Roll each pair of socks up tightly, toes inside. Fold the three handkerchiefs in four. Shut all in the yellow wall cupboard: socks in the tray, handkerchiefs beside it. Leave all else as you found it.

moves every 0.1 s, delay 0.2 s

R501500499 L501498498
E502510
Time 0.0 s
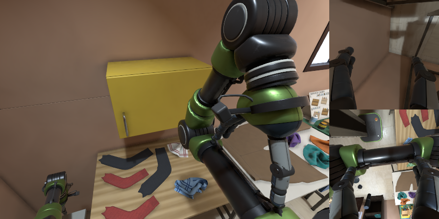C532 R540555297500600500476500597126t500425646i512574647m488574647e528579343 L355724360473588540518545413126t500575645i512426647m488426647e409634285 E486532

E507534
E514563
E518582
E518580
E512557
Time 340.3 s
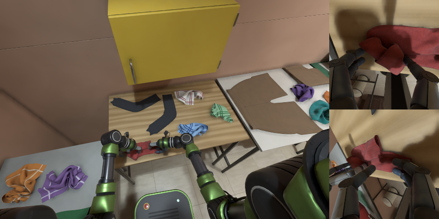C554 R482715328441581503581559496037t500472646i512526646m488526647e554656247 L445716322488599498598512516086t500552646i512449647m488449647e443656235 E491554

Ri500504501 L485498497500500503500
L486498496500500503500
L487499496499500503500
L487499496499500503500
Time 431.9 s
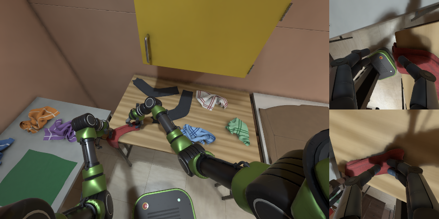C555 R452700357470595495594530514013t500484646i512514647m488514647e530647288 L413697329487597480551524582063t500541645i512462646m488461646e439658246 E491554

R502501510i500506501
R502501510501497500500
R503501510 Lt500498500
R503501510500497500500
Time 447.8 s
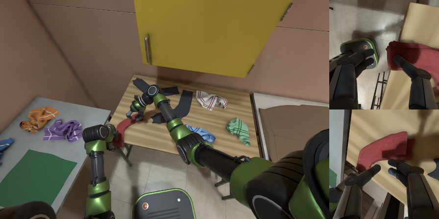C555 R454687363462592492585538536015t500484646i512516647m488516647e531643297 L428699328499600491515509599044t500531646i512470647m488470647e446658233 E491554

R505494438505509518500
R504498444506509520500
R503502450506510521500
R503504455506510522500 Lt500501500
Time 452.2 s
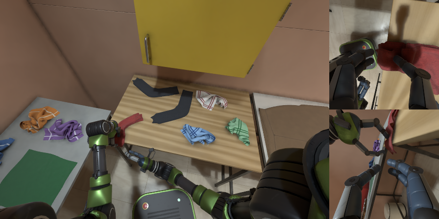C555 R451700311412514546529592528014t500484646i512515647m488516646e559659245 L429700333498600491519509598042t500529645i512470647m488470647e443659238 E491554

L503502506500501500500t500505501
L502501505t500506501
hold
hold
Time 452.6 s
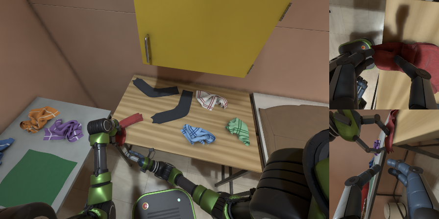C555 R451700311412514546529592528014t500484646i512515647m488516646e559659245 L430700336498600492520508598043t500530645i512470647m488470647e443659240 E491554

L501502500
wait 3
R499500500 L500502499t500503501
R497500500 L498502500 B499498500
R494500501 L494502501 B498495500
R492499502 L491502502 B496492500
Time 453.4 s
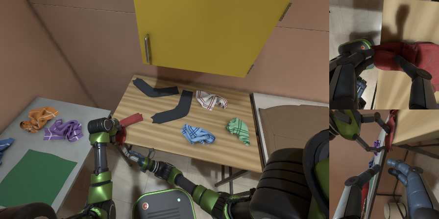C555 R451700311412514546529592528014t500484646i512515647m488516646e559659245 L430700336498600492520508598045t500532646i512470647m488470647e443659240 E491554

R489499503 L489502502 B495490500
R487499504 L487502503 B494488500
R484499504 L484502503 B494487499
R483500504 L483502504t500502500 B494487499
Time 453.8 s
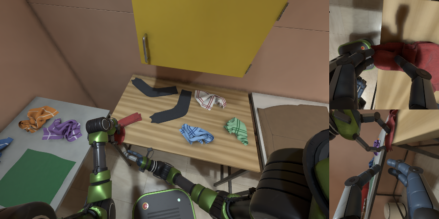C555 R448699314413514546529592528014t500484646i512515647m488516646e557658249 L427699340498600492520508598045t500532646i512470647m488470647e442657244 E491554

R483500504 L483502504499501500500t500501500 B494487500
R484500504 L484502504 B494488500
R486499504 L485502503 B495489500
R488499503 L488502501 B496491500
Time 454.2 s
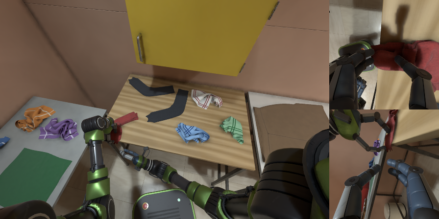C555 R442697316412514546529592528014t500484646i512515647m488516646e552656252 L421697342498600492520508598045t500532646i512470647m488470647e440656247 E491554

R490499502 L491502501 B497494500
L494502500 B498497500
Lt500500501
L498502499
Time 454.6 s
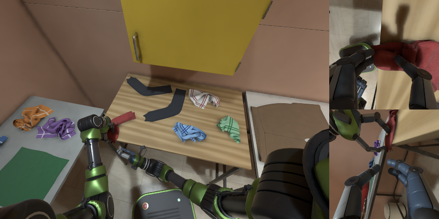C555 R438700317413514547529592527014t500484646i512515647m488516646e548659254 L417700343498600492521508597045t500532645i512470647m488470647e439658249 E491554

hold
hold
L500499499500500500500
R500499500501501500500 L500497498502500500500t500500499
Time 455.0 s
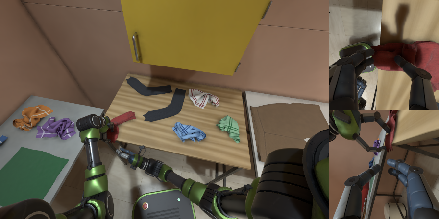C555 R437700317413514547529592527014t500484646i512515647m488516646e548659254 L416700343498600492521508597045t500532646i512470647m488470647e439658249 E491554

R500499501502503499500 L499495496504500499500
R500499501502504499500 L499494495506501499500
R501499501502505498500 L499492494506501499500
R501499501502505498500 L499492494506501499500
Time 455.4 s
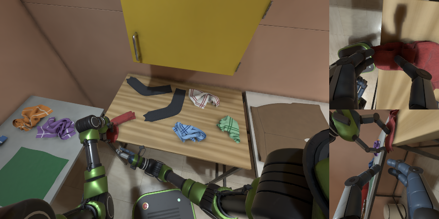C555 R437700317414514548530591528014t500484646i512515647m488516646e548659254 L416699342499600495521505598045t500531645i512470647m488470647e439658247 E491554

R501499501503505498500 L498493494507501499500
R500499502503505499500 L498496492508501498500
R500498502503505499500 L498500489510500498500
R500498502502504499500 L497502487511500498500
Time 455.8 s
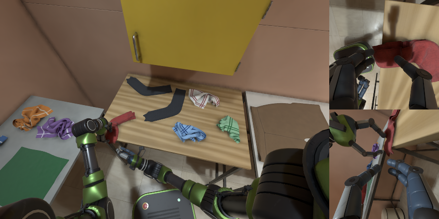C555 R437700318417514554534590528014t500484646i512515647m488516646e548659253 L415697341500600502523498597045t500531645i512470647m488470647e440659244 E491554

R501498501502504498500 L498503485511500497500
R502499502502504498500 L498503486512500497500
R502498503503503498500 L498504486512500497500
L497504486512500498500
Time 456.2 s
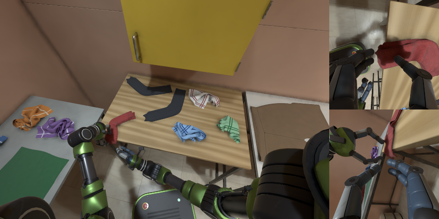C555 R437699319420514558537588529014t500484646i512515647m488516646e549659253 L414697337504599514523485596045t500532645i512470647m488470647e443659235 E491554

L497504487511500498500
L498505490509500498500
L500506494508499498500
L500507497506500499500
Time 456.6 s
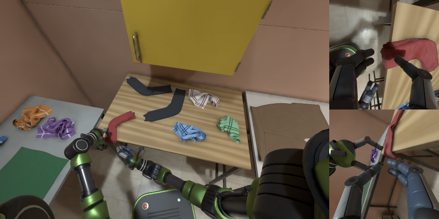C555 R437699320421514560539587530014t500484646i512515647m488516646e549659253 L413699333506596527522472593045t500532645i512470647m488470647e447659227 E491554

L501508498505500499500
L500507498505500499500
L500507499506500499500
L501507499511500498500
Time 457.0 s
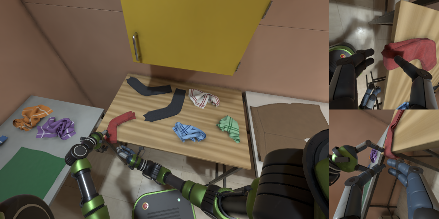C555 R437699320421514560539587530014t500484646i512515647m488516646e549659253 L413701333508594534522465591045t500532645i512470647m488470647e450658224 E491554

L501507499515500497500
L502506499519500495500
L500505500520500495500
L501505500521500495500
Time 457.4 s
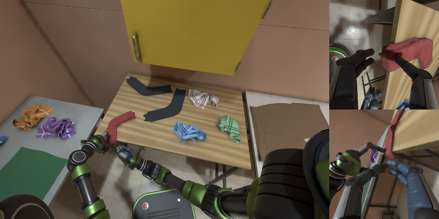C555 R437699320421514560539587530014t500484646i512515647m488516646e549659253 L413704333511589545521454586045t500532645i512470647m488470647e452658221 E491554

L500505500521500495500
L500506500521500495500
L500505500520499496500
L500503500515499497500
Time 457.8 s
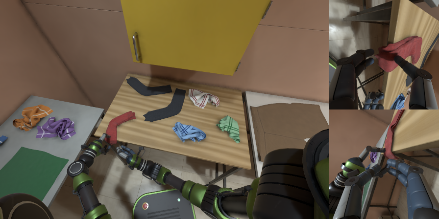C555 R437699320421514560539587530014t500484646i512515647m488516646e549659253 L414705334516575564517434573045t500532645i512470647m488470647e455657220 E491554

hold
hold
hold
hold
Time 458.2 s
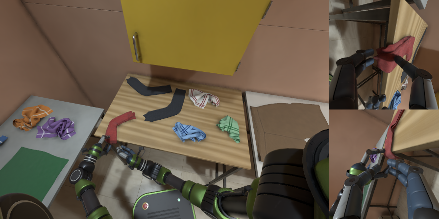C555 R437699320421514560539587530014t500484646i512515647m488516646e549659253 L414706334518563575514423562045t500532645i512470647m488470647e456657220 E491554

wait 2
L501493498495500501500i500501499m500501499
L501487497490500503500m500501500
L501481496486500504500t500497500i500504499m500503499
L501480497483500504500t500498500i500501500m500501500
L500479498482500504500t500497500i500502500m500503500
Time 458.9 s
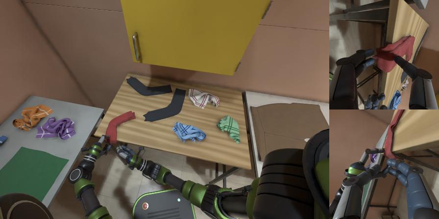C555 R437699320421514560539587530014t500484646i512515647m488516646e549659253 L414705334517567573515425565044t500532645i512471646m488471647e457657220 E491554

L500480500481500505500i500500501m500501500
L500483501480500505500t500497500i500503500m500503500
L501486504479501505500t500499500i500501500m500501500
L501488508478501505500t500497500i500503500m500503500
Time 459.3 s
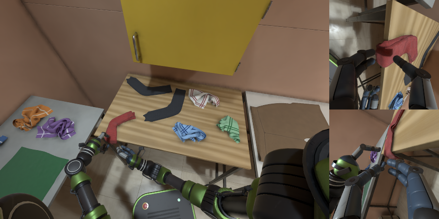C555 R437699320421514560539587530014t500484646i512515647m488516646e549659253 L414699333514580558519441578039t500529645i512473646m488473646e455657219 E491554

L501489514478501506500t500499500i500501500m500501500
L502490520478501506500t500497500i500503500m500502500
L502491525478501506500t500499500i500501500
L503492529478501506500t500497500i500502500m500502500
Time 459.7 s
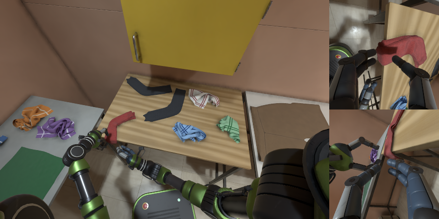C555 R437699320421514560539587530014t500484646i512515647m488516646e549659253 L414695335509593537523462590034t500526645i512475646m488475646e449658225 E491554

L504493531478502506500t500499500i500501500
L505495532479502506500t500498500i500503500m500502500
L505496532480502505500t500501500i500499500m500499500
L506500533483501504500i500500501m500500501
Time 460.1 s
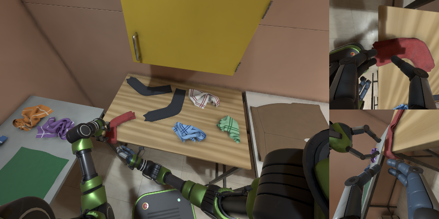C555 R437699320421514560539587530014t500484646i512515647m488516646e549659253 L415693343503599512526488596030t500524645i512477646m488477646e440659241 E491554

L506505532487501504500i500499500
L506514526491500503500
L505520519t500500501m500501500
L503517510498500501500
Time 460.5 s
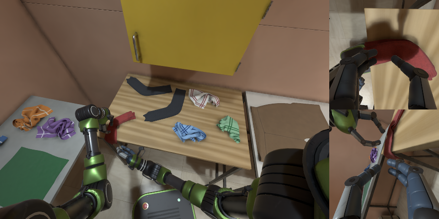C555 R437699320421514560539587530014t500484646i512515647m488516646e549659253 L416693353497600491528509596031t500525645i512477647m488476647e436655260 E491554

hold
L501503501
hold
hold
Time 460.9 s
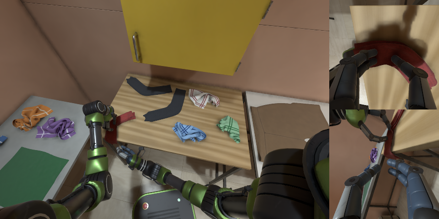C555 R437699320421514560539587530014t500484646i512515647m488516646e549659253 L417699358496599486528514595031t500525646i512477646m488477647e435653266 E491554

hold
Lt500500499
L500500499
L500501499
L500502498
hold
L501502498t500500501
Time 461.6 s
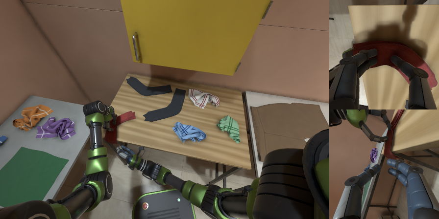C555 R437699320421514560539587530014t500484646i512515647m488516646e549659253 L417699359496599487528514595030t500524645i512477646m488477647e435653266 E491554

L501501500
L502501502
L502501504
L503502505
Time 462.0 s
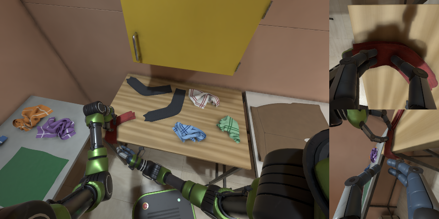C555 R437699320421514560539587530014t500484646i512515647m488516646e549659253 L417700359496599487528514595030t500523645i512477646m488477647e435653266 E491554

L503501505t500502501
L504501505t500504501
L503501506
L503501506t500506501
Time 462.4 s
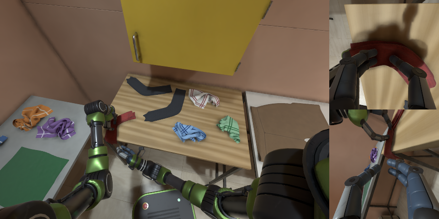C555 R437699320421514560539587530014t500484646i512515647m488516646e549659253 L418700360496599487528514595027t500521645i512477646m488477647e435653267 E491554

L503501506
L503501506t500506501
L504502506t500506502
L504502505t500506502
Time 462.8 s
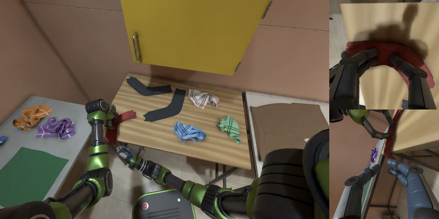C555 R437699320421514560539587530014t500484646i512515647m488516646e549659253 L418700362496599487528514595028t500522645i512477646m488477647e435652269 E491554

L503502504
Lt500506502
L502502501
Lt500507502
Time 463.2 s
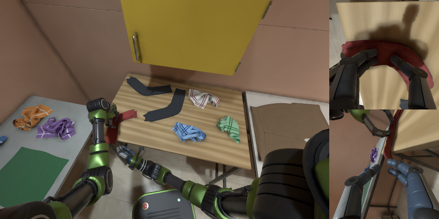C555 R437699320421514560539587530014t500484646i512515647m488516646e549659253 L419700364496599487528514595029t500523645i512477646m488477647e435652271 E491554

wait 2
L500490495501498499500t500508501i500499500m500499499
L500481489503497498500t500510501i500498500m500497499
L498481481506496498500t500509501
L497487472509495497500t500502500i500496500m500496500
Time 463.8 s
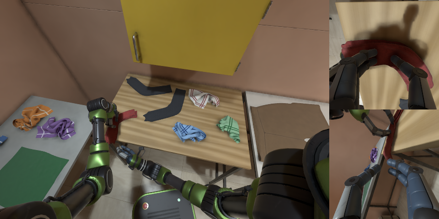C555 R437699320421514560539587530014t500484646i512515647m488516646e549659253 L419699364496599487527513595031t500525646i512477646m488477647e435652271 E491554

L495495461511495497500t500497499i500497500
L494498453513495497500t500498499i500496500m500496500
L494500448514495497500
L494501449515495497500t500502500i500497500m500496500
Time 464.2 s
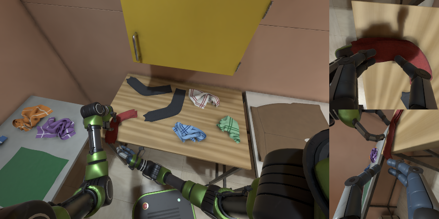C555 R437699320421514560539587530014t500484646i512515647m488516646e549659253 L418695356499600496523504597041t500532646i512473647m488473646e437655259 E491554

L495503456516496497500m500498500
R501500500 L496506464518497497500t500502500i500497500m500498500
L497511472519499497500m500498500
L497516477521499497500t500502500i500498500m500498500
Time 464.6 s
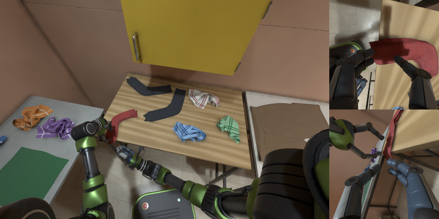C555 R437699320421514560539587530014t500484646i512515647m488516646e549659253 L416695341503599513517487598045t500532646i512470647m488470646e442659237 E491554

L498517483521500497500
L499518488522499497500i500499500
L500515492522499497500
L500514495521499497500
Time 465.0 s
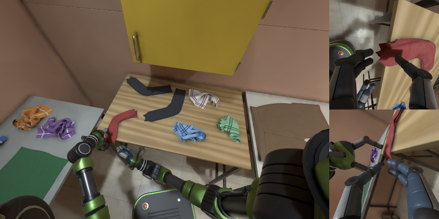C555 R437699320421514560539587530014t500484646i512515647m488516646e549659253 L415699333507593535515464592049t500534646i512468647m488468646e450658222 E491554

L500511497521500497500
L500510499520500497500
L500509500519500497500
L500507501519499497500
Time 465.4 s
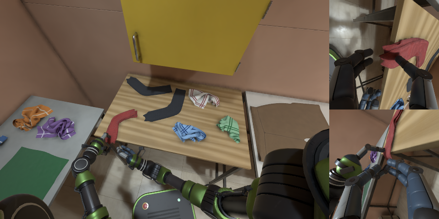C555 R437699320421514560539587530014t500484646i512515647m488516646e549659253 L415704332510582556513443581049t500534646i512468647m488468646e456656216 E491554

L500506502518499497500
L500505502516499498500t500499500
L500503502514500498500t500495499i500503500m500503500
L501501502512500498500t500496500
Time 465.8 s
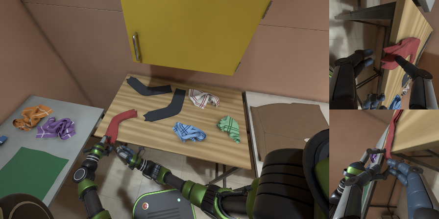C555 R437699320421514560539587530014t500484646i512515647m488516646e549659253 L415707333512568573510426567049t500534646i512468647m488468646e458656216 E491554

L501500502511500498500t500497500m500502500
L501499502510500499500t500494499i500505499m500505499
L501499502510500499500t500499500i500501500m500501500
L501499502510500499500t500495499i500504500m500503500
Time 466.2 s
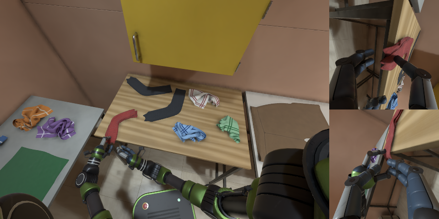C555 R437699320421514560539587530014t500484646i512515647m488516646e549659253 L415707334514556582508417555043t500530646i512470647m488470646e457657218 E491554

L501499502510500498500t500498501m500502501
L500499502509500498500t500498500i500501500m500501500
L500498501505500499500t500494499i500505499m500505499
L500497500501500500500t500495500i500505500m500505500
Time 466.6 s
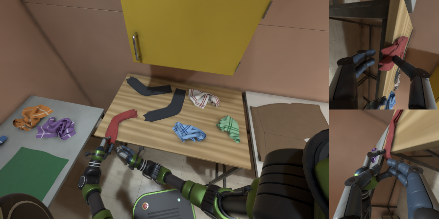C555 R437699320421514560539587530014t500484646i512515647m488516646e549659253 L415707335514546588507411545036t500526645i512473646m488473646e456657220 E491554

L501495500
L501495500497500501500t500497501i500504501m500503501
L501495500497500501500t500496500i500504500m500504500
L501495500497500501500t500495500i500505500m500505500
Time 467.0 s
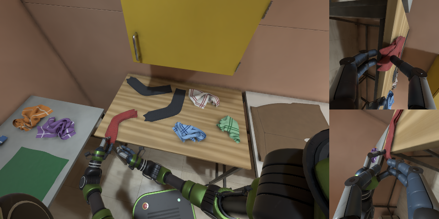C555 R437699320421514560539587530014t500484646i512515647m488516646e549659253 L415706335515543589506410542027t500522645i512478646m488477646e455657220 E491554

L501495500497500500500t500496500i500505500m500505500
L501495500497500500500t500495500i500505500m500505500
L501495499497500500500t500496500i500505500m500505500
L500495500497500501500i500504500m500505500
